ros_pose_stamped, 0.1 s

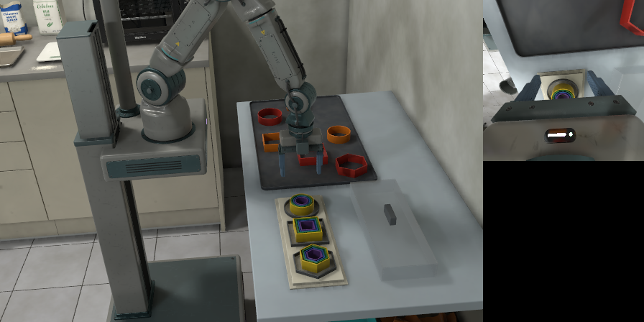R 436 -190 83, 0 -1 -100, 100 0 0, 90. Base. Camera 255 -1524 949, 1 85 -52, 100 -5 -6
pose: {position: {x: 0.4361, y: -0.1897, z: 0.0830}, orientation: {x: 0.708, y: 0.706, z: -0.004, w: 0.001}}
gripper: {position: 0.0904}
base: {forward: 0.0000, left: 0.0000, turn_left: 0.000}

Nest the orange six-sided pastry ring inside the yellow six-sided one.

pose: {position: {x: 0.4432, y: -0.1315, z: 0.0839}, orientation: {x: 0.708, y: 0.707, z: -0.003, w: -0.001}}
base: {forward: -0.0001, left: 0.0000, turn_left: 0.000}
